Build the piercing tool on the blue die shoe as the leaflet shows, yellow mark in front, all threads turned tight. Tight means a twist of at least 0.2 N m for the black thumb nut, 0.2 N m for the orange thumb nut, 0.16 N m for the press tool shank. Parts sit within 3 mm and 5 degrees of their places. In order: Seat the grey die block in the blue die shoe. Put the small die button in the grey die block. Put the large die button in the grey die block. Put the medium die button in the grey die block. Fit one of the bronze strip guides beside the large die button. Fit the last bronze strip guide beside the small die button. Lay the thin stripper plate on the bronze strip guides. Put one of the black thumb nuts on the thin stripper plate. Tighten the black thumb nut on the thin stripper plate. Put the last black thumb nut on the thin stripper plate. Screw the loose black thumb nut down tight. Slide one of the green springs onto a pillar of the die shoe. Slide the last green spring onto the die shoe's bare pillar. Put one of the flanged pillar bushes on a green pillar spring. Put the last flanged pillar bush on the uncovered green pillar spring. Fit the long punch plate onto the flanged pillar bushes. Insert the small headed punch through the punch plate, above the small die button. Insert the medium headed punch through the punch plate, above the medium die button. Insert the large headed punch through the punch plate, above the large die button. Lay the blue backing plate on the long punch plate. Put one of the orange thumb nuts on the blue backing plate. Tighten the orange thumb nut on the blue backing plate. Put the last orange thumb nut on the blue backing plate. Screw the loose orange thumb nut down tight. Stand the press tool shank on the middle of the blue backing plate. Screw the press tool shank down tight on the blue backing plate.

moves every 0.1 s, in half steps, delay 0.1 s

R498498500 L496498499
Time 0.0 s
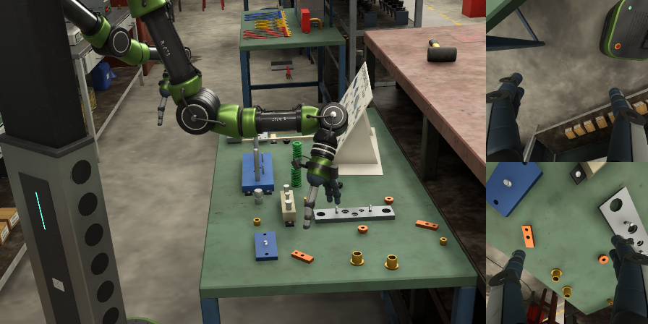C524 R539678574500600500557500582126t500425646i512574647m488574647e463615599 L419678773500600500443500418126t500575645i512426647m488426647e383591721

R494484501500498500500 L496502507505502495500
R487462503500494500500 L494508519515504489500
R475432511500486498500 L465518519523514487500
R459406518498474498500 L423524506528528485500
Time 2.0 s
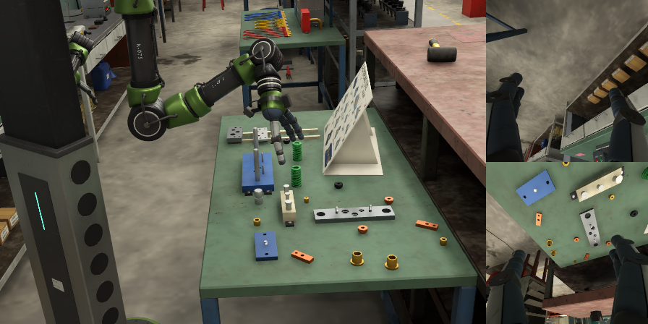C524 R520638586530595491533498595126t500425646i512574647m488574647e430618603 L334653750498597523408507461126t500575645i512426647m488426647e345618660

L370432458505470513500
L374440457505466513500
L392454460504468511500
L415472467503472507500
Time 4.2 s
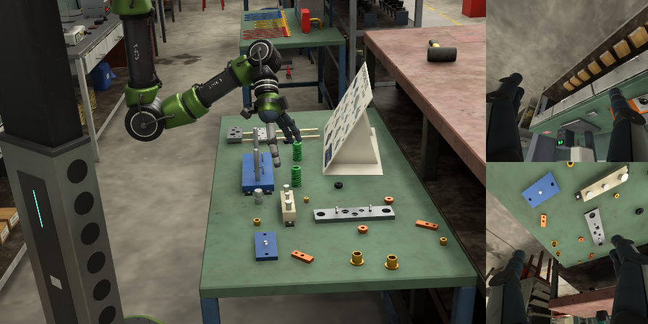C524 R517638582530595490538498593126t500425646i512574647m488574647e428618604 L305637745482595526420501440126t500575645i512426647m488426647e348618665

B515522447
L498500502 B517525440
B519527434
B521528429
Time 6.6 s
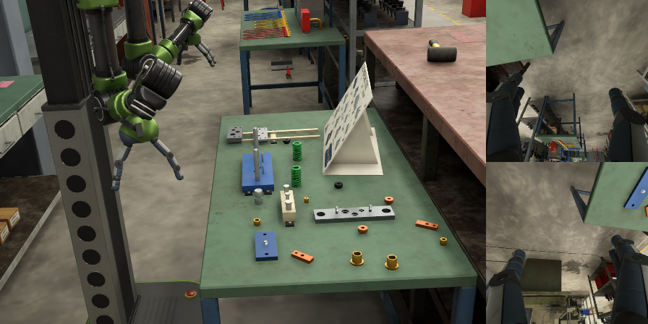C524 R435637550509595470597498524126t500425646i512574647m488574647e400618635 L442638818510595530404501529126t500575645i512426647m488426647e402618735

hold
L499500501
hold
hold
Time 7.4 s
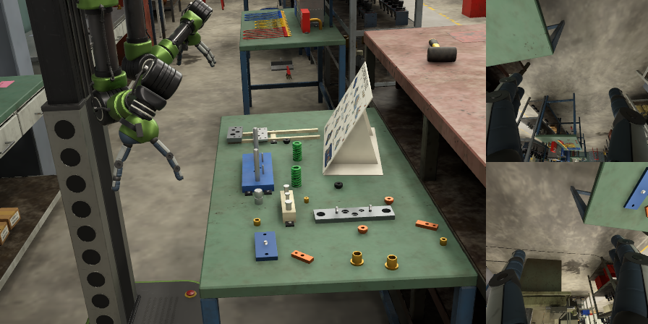C524 R435638551509595470597498524126t500425646i512574647m488574647e400619635 L442638818510595530404501529126t500575645i512426647m488426647e402619735

R500558500e499550501 L500558500e497550497
R499564499e497552503 L499562499e497552497
R497560500e497552503 L499558499e497552497
R497552500e499552501 L497552500e500552500
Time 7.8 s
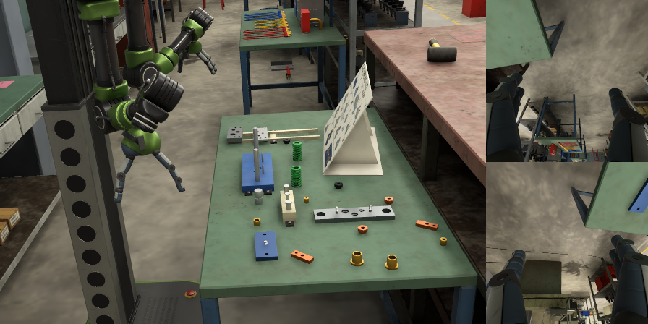C524 R435647551509595470597499524126t500425646i512574647m488574647e400626635 L442647818510595530404501529126t500575645i512426647m488426647e402626735

R497550500e500552500 L497552500e500552500
R497550500e500552500 L499552501e500552500
R499550499e501552499 L499550501e500552500
R500550500e500552500 L499550501e500552500
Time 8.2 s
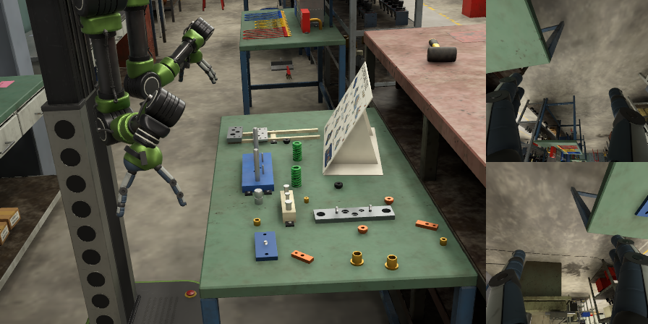C524 R435656551509595470597498524126t500425646i512574647m488574647e399635636 L442656818510595530404501529126t500575645i512426647m488426647e402635735

R500546500e501552499 L497544500e501552501
R499534501e504550496 L499534499e504550504
hold
hold
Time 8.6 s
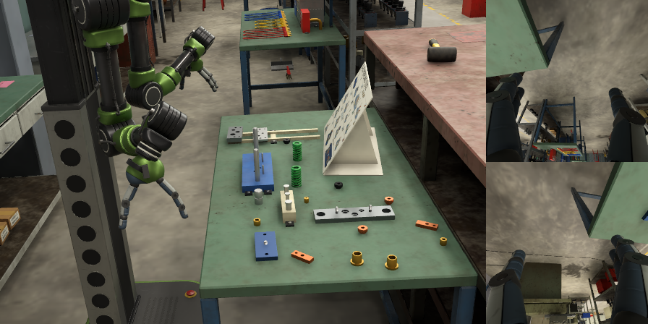C524 R435664551509595470597498524126t500425646i512574647m488574647e400644635 L442664818510595530404501529126t500575645i512426647m488426647e402644735

hold
hold
E504501
E523504
E554509
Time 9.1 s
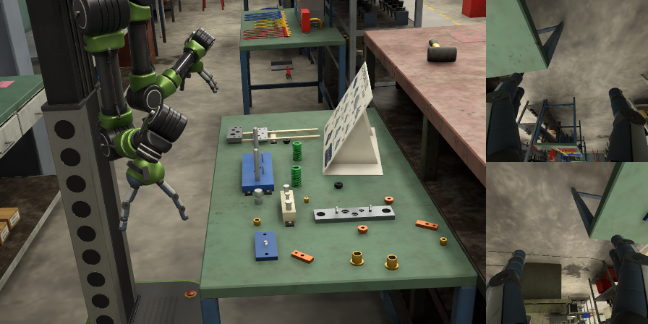C524 R435665551509595470597498524126t500425646i512574647m488574647e400646635 L442665818510595530404501529126t500575645i512426647m488426647e402646735

E588515
L498500501 E612520
E621521
E611519
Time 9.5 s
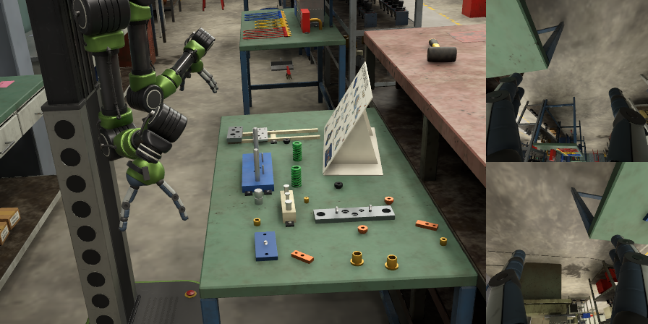C524 R435665551509595470597498524126t500425646i512574647m488574647e400646635 L442665818510595530404501529126t500575645i512426647m488426647e402646735

E585515
E550509
hold
hold
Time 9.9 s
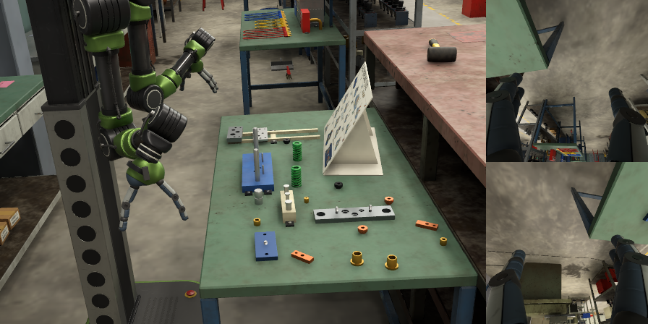C524 R435665551509595470597498524126t500425646i512574647m488574647e400646635 L442665818510595530404501529126t500575645i512426647m488426647e402646735

hold
hold
hold
hold
R494502508508488506500 L494502492494510506500
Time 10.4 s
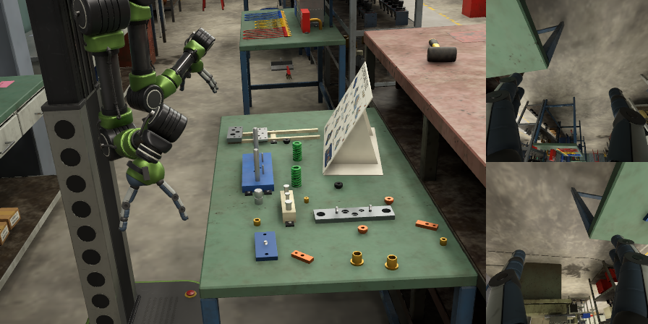C524 R435665551509595470597498524126t500425646i512574647m488574647e400646635 L442665818510595530404501529126t500575645i512426647m488426647e402646735

R492502520516476512500t500504500i500496500m500496500 L490502486486518510500
R501498540518464516500t500512500i500488500m500488500 L484498484482524514500
R517494560516454516500 L474492489482524516500
R544494585514442514500t500511499i500490499m500490499 L444494503474518517500
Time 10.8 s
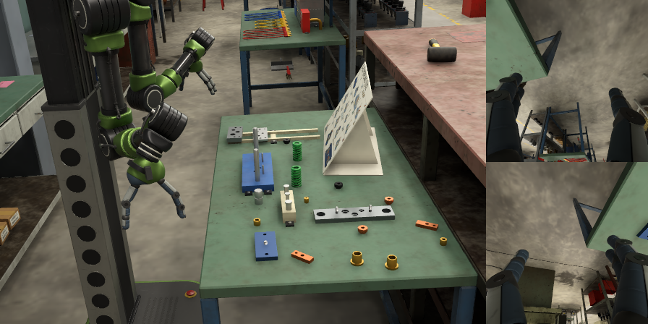C524 R435665555506598479592502538115t500433646i512565647m488565647e400646635 L440665816507597522408498538126t500575645i512426647m488426647e402646736

R565496604514434512500t500511499i500489499m500489499 L414498520468510515500
R577496616512428510500t500511500i500489500m500489500 L401496532474496509500
R581496618510426508500t500512500i500488500m500488500 L405494536486484504500
R583496616510424508500t500504500i500497500m500497500 L425496528496478502500
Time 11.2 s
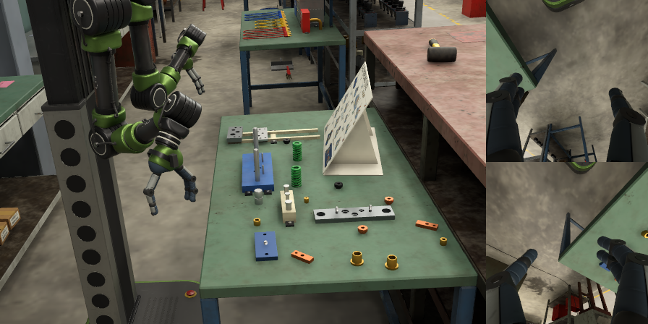C524 R446664573505599488571505571089t500447645i512552646m488552646e393645638 L427664819501600506410498542126t500575645i512426647m488426647e405646738

R585498616510424506500t500513500i500490500m500490500 L446502513500480502500
R587498616510424506500t500501500i500499500m500499500 L470504503
R587498620508426506500t500511499i500491500m500491500
R585496624508426506500t500499500i500499500m500499500
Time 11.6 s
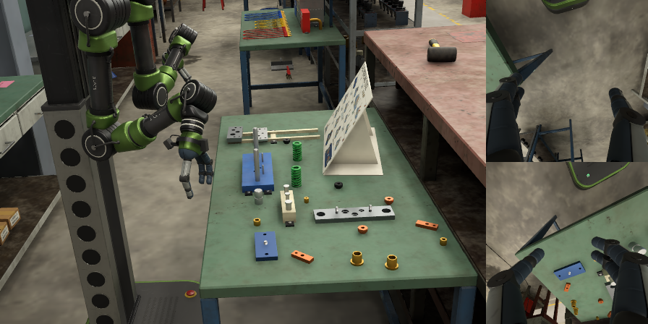C524 R459664590504600494538504592072t500456646i512545647m488545647e389645635 L418665821500600505406498534126t500575645i512426647m488426647e406646740

R583498630506428506500 L498500500500498500500
R579498634506430506500
R575498636504432504500
R571498638504434502500 L498498500
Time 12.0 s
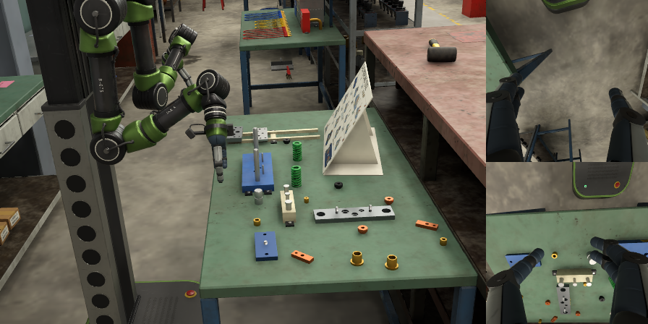C524 R475663615500600498491502600071t500455646i512543647m488543647e395646630 L418665821499600506405498533126t500575645i512426647m488426647e406646740

R567500638504436500500
R563500643504440500500
R556502645504444500500
R548504649504446498500
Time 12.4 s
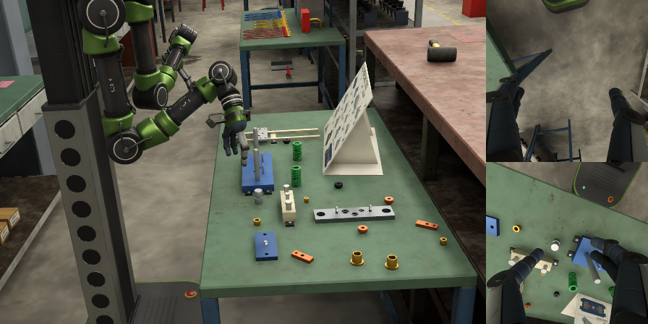C524 R485663636499600499459501591072t500455646i512544647m488544647e404646630 L418665821499600506405498532126t500575645i512426647m488426647e406646740

R542506649502448498500
R532506651502452498500
R526508653502454500500
R518510654504456500500
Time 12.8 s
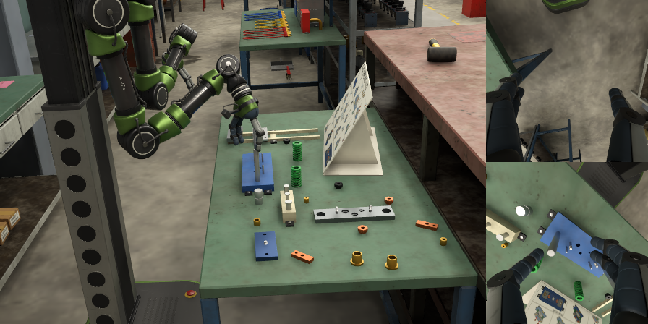C524 R493665664500600499431501572072t500455646i512544647m488544647e413645636 L418665821499600506405498532126t500575645i512426647m488426647e406646740

R512512654504456500500
R504512654504460500500
R498514654502462498500
R492518654502464498500
